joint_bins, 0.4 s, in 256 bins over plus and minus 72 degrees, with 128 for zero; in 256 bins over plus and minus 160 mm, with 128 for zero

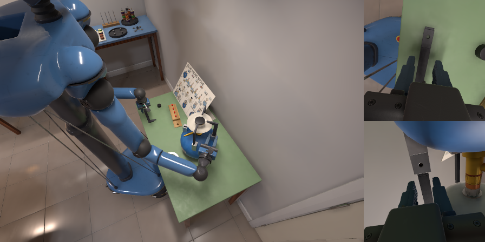R joints 44 7 77 88 -88 85, 523 -337 219, 72 69 -3, -69 72 0, 29. L joints -27 -29 118 -10 -95 117, 236 179 55, 0 19 -98, 100 0 0, 33. Torso joints 705. Base. Camera 196 -726 1046, 21 56 -80, 91 -40 -4

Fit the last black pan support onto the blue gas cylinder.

128 128 128 128 128 128 80 130 128 124 128 132 127 90 128 128 128 128
